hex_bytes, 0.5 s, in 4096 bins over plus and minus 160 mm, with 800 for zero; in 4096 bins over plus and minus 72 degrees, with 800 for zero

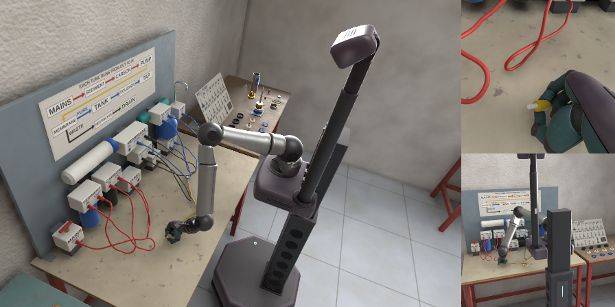R -112 1149 787, -33 89 -31, -56 7 82, 0, tips 16 44 106, 19 52 108, 7 45 62, -10 43 55, -22 42 50. Base. Camera 1161, 9 62 78, 99 -14 0

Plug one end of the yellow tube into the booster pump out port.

88D67080C8478077B0FFF800800800800800800800800800800800800800800800800800800
